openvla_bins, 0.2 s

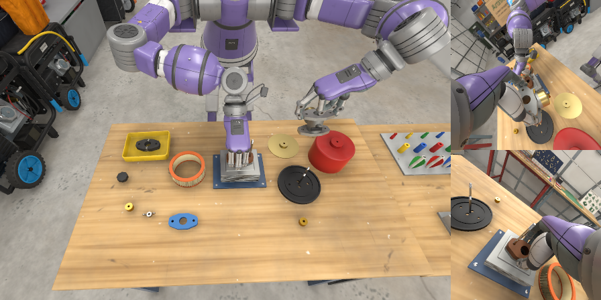R 44 20 657, 0 58 82, 6 82 -58, 39, tips 15 18 124, 21 72 125, 4 73 125, -13 67 122. L 236 -96 549, -1 58 81, 100 -3 3, 76, tips 16 -4 125, 23 -96 127, 6 -93 126, -10 -43 56. Base. Camera 631, 1 -59 -81

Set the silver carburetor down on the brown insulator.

128 128 128 128 128 128 110 127 126 128 128 131 128 128 131 128 128 130 128 128 128 128 128 128 128 162 127 128 127 128 129 128 128 128 128 128 128 128 128 128 128
